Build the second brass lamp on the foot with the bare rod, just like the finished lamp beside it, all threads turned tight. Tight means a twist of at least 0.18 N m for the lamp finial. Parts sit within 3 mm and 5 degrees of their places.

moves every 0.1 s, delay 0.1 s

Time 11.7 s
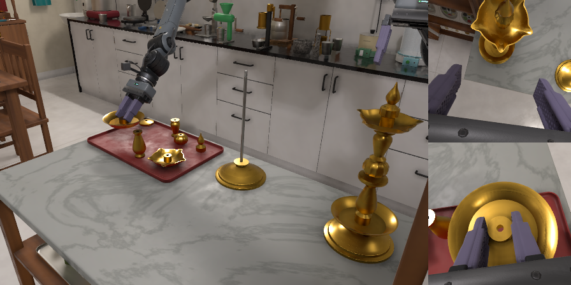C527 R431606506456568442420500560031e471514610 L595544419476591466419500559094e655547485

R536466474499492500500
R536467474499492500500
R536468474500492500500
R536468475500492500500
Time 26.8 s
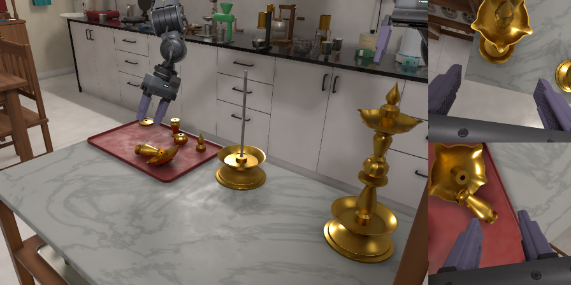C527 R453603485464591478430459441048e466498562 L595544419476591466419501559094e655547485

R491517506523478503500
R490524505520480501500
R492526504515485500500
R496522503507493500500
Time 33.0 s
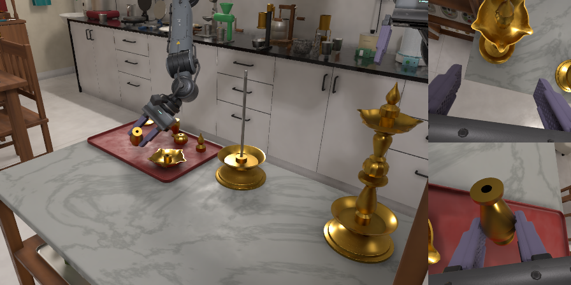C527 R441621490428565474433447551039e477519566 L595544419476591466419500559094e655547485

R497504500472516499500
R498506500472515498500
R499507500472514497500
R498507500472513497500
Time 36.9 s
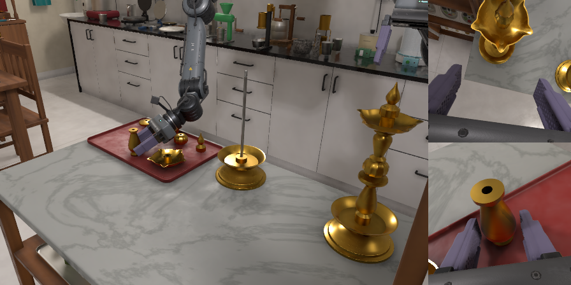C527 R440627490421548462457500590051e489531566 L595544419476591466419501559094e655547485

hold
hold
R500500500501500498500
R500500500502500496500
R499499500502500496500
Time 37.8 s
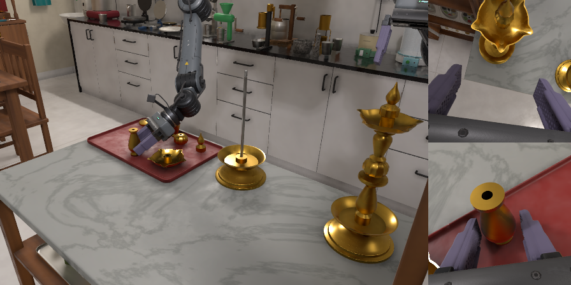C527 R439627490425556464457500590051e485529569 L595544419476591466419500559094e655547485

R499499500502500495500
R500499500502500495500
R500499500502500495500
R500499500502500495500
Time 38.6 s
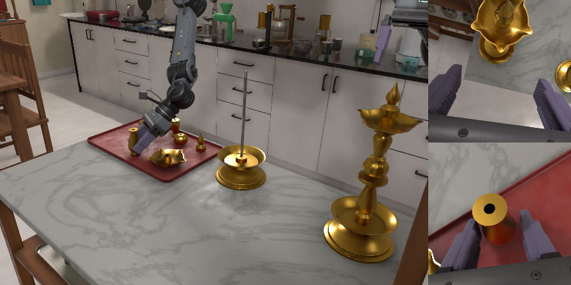C527 R439626490434568468457500590051e481526572 L595544419476591466419500559094e655547485

R500501501500500500460
R500501501500500500460
R500500500500500500460
hold
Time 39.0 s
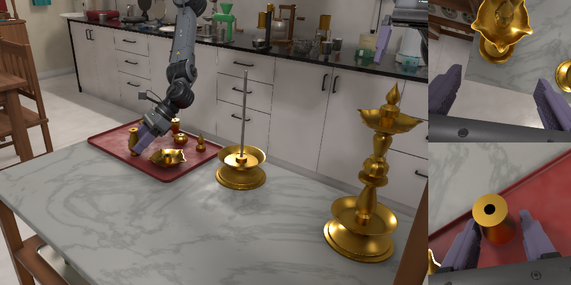C527 R439627490434568468457500590051e481526572 L595544419476591466419501559094e655547485

hold
R500500500500500500460
hold
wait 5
R502486499500499500500
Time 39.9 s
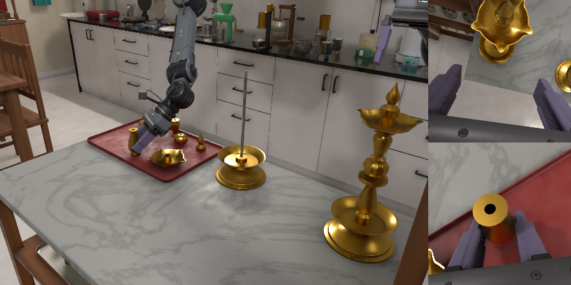C527 R439627490434568468457500590039e481526572 L595544419476591466419501559094e655547485

R505471498500498500500
R514461492500495501500
R527457487499490501500
R536458484499488500500
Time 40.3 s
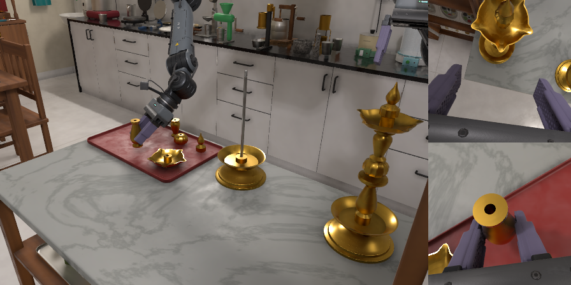C527 R445614488436568465451499587039e473519579 L595544419476591466419500559094e655547485

R537460484500488500500
R536460483500487500500
R537459483499487500500
R537459484499487500500
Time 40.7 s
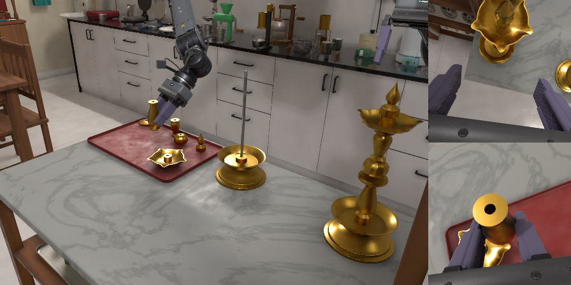C527 R461597481444568453435500576039e468513582 L595544419476591466419500559094e655547485

R538459484499487500500
R537460484499487500500
R538459484500487501500
R538459484500487501500
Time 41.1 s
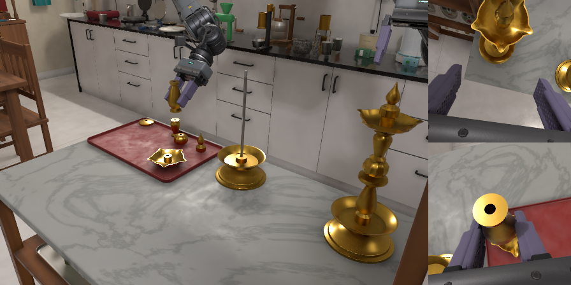C527 R478581475454568443422500562039e466509581 L595544419476591466419500559094e655547485

R539459484499487500500
R538460484499487500500
R538460485499487500500
R539459485500487500500
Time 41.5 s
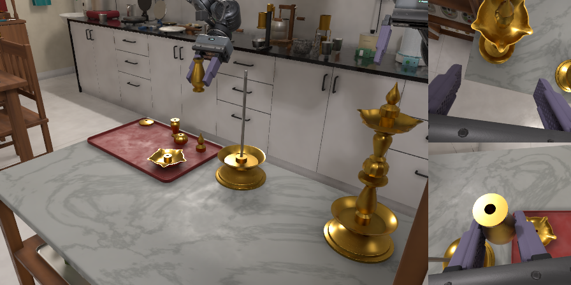C527 R495564469466568435411499545039e467510577 L595544419476591466419500559094e655547485

R539461485500487500500
R540466484499487500500
R540474485499486500500
R533490488500487500500
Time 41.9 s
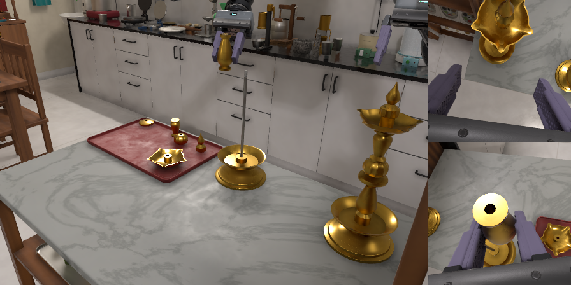C527 R512549462480568429404500526039e472512566 L595544419476591466419501559094e655547485

R523504492500490500500
R513506496
R504502499
hold
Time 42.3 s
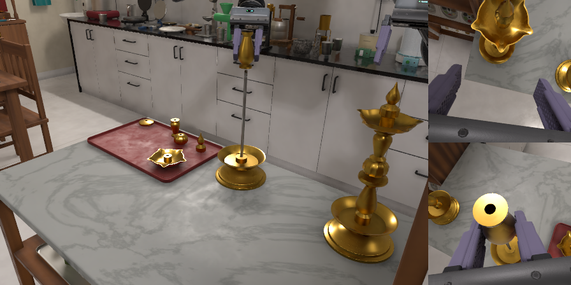C527 R521550459489568427401500515039e473512564 L595544419476591466419501559094e655547485

hold
hold
hold
R500502500
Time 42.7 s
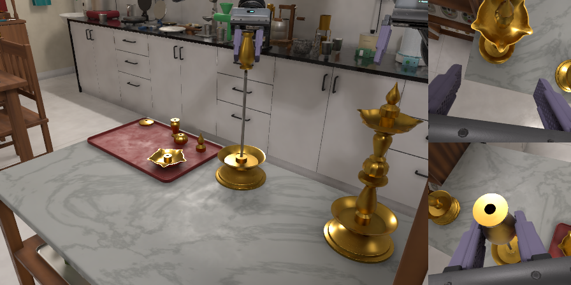C527 R521550459489568427401500515039e473512564 L595544419476591466419501559094e655547485

R500506500
R500511500
R500515500499499500500
R500527500
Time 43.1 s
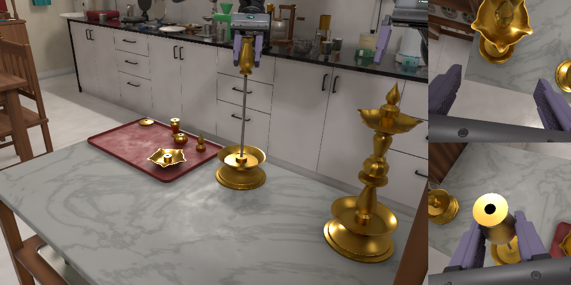C527 R521555459489568427401500515039e472513566 L595544419476591466419501559094e655547485

R500539501
R500547501
R500548500
R500548500
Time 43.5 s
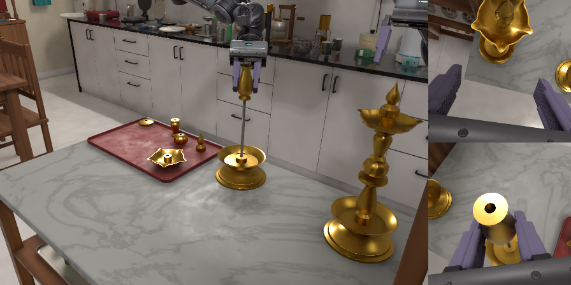C527 R521575459489568427401500514039e473516568 L595544419476591466419501559094e655547485

R500548501
R500548501
R500547500500500500500
R500545500
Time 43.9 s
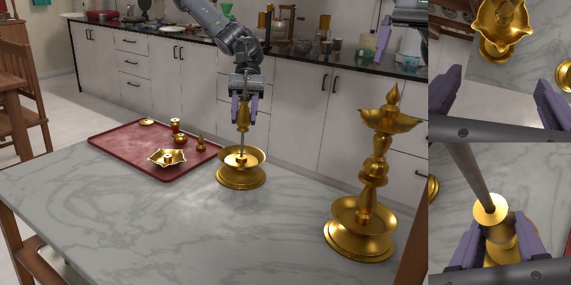C527 R521597459489568427401500514039e479521565 L595544419476591466419501559094e655547485

R501542501
R501531501
R500519500500500500512
R500509500
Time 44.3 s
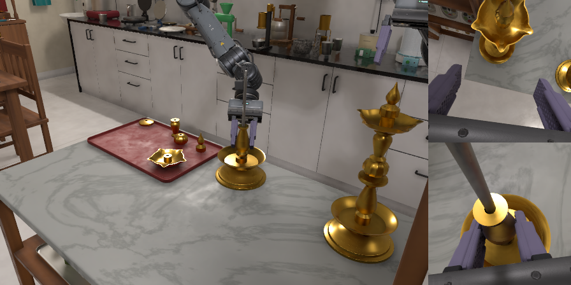C527 R521611459489568427401500514039e485526563 L595544419476591466419501559094e655547485

hold
R500501500
hold
hold
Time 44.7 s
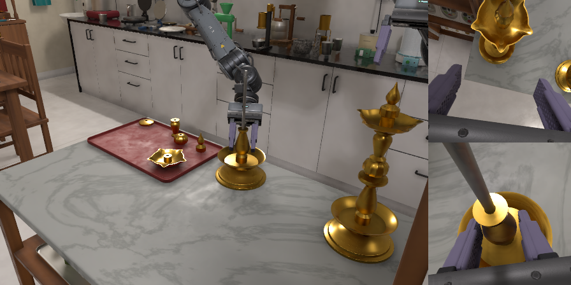C527 R521612459489568427401500514051e485527563 L595544419476591466419501559094e655547485

hold
hold
R501493512
R502485524
R495482535500502500500
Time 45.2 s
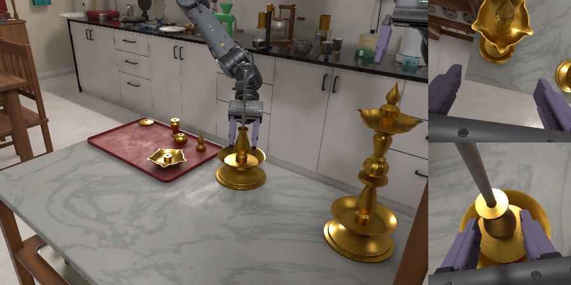C527 R522608464489568427401500514051e482525567 L595544419476591466419500559094e655547485

R488484541500504500503
R478491543500507499500
R468498541500509499504
R464501539501509500500e486488530
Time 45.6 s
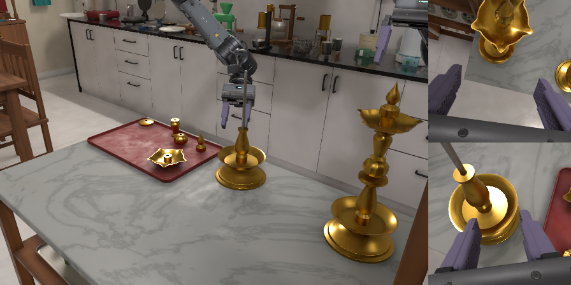C527 R515604480484568428403501522051e475522578 L595544419476591466419500559094e655547486

R464501538501510500506
R463502538500510500500
R464503539501509500500
R464502539501510500500
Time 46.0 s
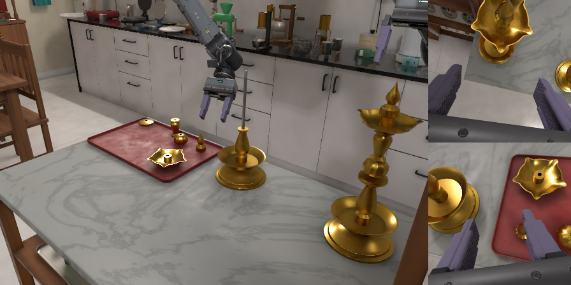C527 R497605500473569433407500538057e469515595 L595544419476591466419500559094e655547486

R464502538500510500503
R463503538500510500500
R462503537501510500500e496485525
R461505535501509499500e496484522
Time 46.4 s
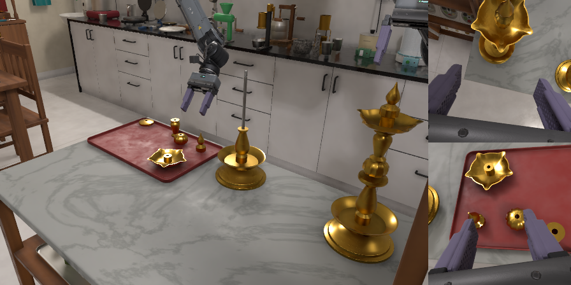C527 R480606517463570439414500552060e468509608 L595544419476591466419500559094e655547486

R461507534500509499500e498486520
R460509534500510500500
R459511532501510500503
R458512530501509500500
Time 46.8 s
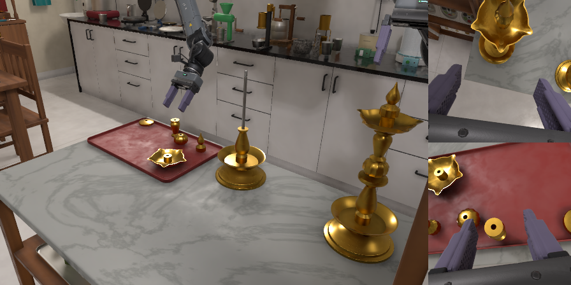C527 R463610532455570445423501564060e467504616 L595544419476591466419500559094e655547486

R457513529501509500500
R458514527501509500500
R459515524501509500500
R467513518500507500500
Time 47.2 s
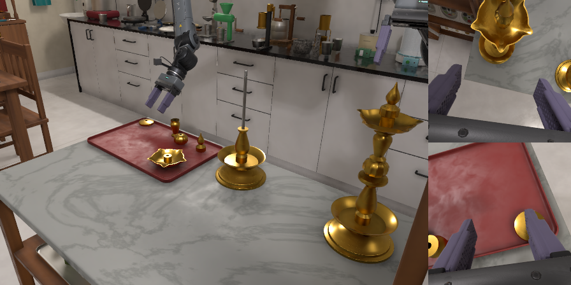C527 R446615543449571451431500572063e468503619 L595544419476591466419500559094e655547486

R477509513500505500500
R489505507
hold
R500500500
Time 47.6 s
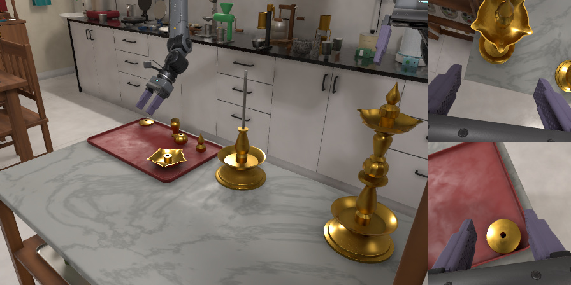C527 R438619548446571454436500576063e468504619 L595544419476591466419501559094e655547486

hold
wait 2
R500514499e500508490
R500526499
R501526498
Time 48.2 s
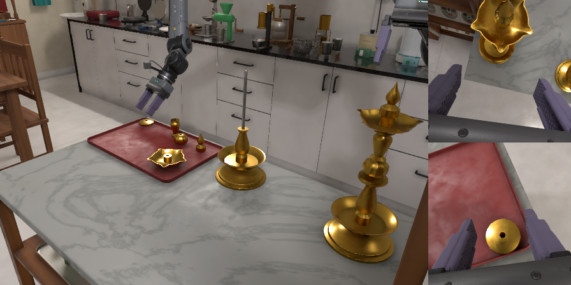C527 R437621548446571455436500577063e468505618 L595544419476591466419500559094e655547485

R501520500
R500511501501500500500
hold
hold
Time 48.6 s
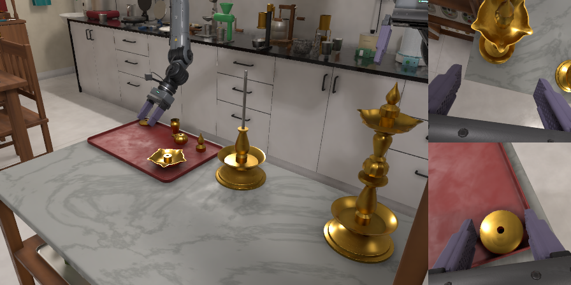C527 R438630547446571455435500576063e470511613 L595544419476591466419501559094e655547485

R500500500500500499460
R500500500500500500460
R500500500500500500460
hold
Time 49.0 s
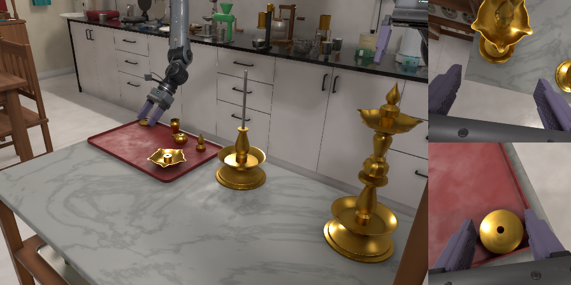C527 R438630547446571455435500576055e470511613 L595544419476591466419501559094e655547485

R500500500500500500490
R500500500500500500490
R500500500500500500490
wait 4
R501487499
R504474495
